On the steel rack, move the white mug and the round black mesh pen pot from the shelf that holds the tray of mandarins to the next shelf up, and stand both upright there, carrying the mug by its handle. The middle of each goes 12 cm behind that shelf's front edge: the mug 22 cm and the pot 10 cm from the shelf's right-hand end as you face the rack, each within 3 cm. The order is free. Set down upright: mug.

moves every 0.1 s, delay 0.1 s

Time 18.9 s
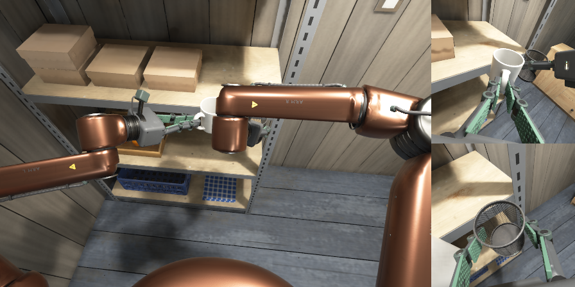C553 R530635368533566568590500456078e589570305 L482625363571546554561500421014e358598280

R502455541500497500500 L518466554501493499500
R505469555500497500500 L519481561501491499500e533506546
R508480563501496500500 L518492563501490499500e535511546
R512490567 L517500559501490499500
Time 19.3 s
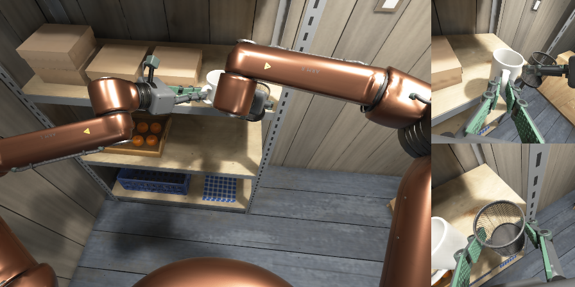C553 R530621381531567568591500459078e590566302 L488614380566546559566500425014e367597293

R515496567502497500500 L516504554501491499500
R516501564502497500500 L514506546501493499500
R515506559 L512507539501494499500
R514510549 L510510530
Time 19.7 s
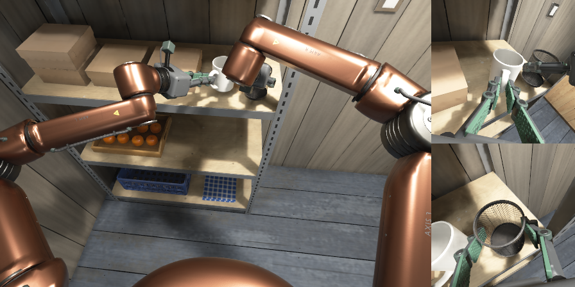C553 R535619403529566569592500461078e586571306 L493615398560546565573500432014e378601306

R511514538501498500500 L508513521502497499500
R508516525 L505516514
R504518514 L502518507
R502516506 L500516503501499499500
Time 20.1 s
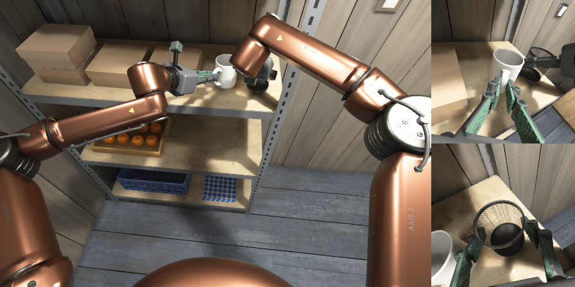C553 R538624416528566570593500463078e583577310 L496620406558545567575501434014e384605311

R501513501 L500512500
R500508499 L500507499
hold
L500502499499500500500
